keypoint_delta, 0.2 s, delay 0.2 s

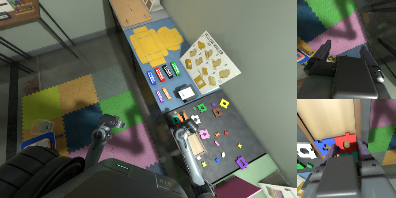R 245 807 34, 0 100 0, -92 0 -39, 67. L -228 776 58, 0 100 0, 96 0 -29, 94. Base. Camera 834, 0 95 31, 100 0 0

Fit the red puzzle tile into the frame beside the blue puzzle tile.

R501495501474500489524499510 B500500500
